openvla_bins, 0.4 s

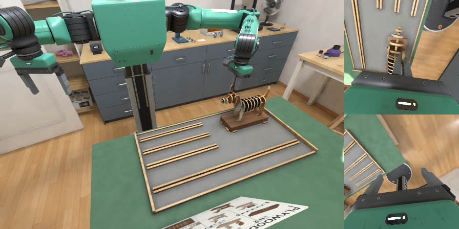R -416 -83 586, 3 77 64, -100 -2 8, 110. L 311 -136 838, 3 77 64, -33 -60 73, 6. Base. Camera 687, -3 -77 -64

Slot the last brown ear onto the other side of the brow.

128 128 128 128 128 128 255 129 133 133 128 128 128 0 128 128 128
